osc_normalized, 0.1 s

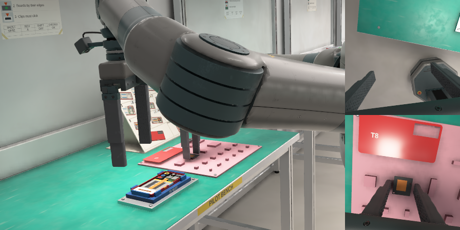R 585 -346 18, 0 0 -100, -34 -94 0, 52. L 529 320 246, 0 0 -100, 0 -100 0, 128. Camera 233 1052 476, 27 -94 -22, -96 -27 -7

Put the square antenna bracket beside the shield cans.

[0.000, 0.002, 0.000, 0.000, 0.000, 0.000, 0.39, 0.000, 0.000, 0.000, 0.000, 0.000, 0.000, -1.00]
